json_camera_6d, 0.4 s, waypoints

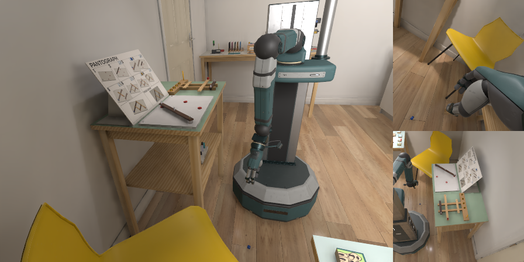R 269 221 987, 7 89 45, -59 40 -70, 37, tips 15 20 125, 21 73 125, 4 73 125. Base. Camera 1174, -7 -89 -46
{"arm": {"position": [0.269, 0.221, 0.987], "rotation": [0.802, 0.222, -0.555, -0.594, 0.400, -0.698], "gripper": 0.037, "thumb": [0.015, 0.020, 0.125], "index": [0.021, 0.073, 0.125], "middle": [0.004, 0.073, 0.125]}, "base": [0.000, 0.000, 0.000]}

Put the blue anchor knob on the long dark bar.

{"arm": {"position": [0.275, 0.308, 1.032], "rotation": [0.802, 0.223, -0.555, -0.594, 0.400, -0.698], "gripper": 0.037, "thumb": [0.015, 0.021, 0.124], "index": [0.021, 0.073, 0.125], "middle": [0.004, 0.073, 0.125]}, "base": [0.000, 0.000, 0.000]}
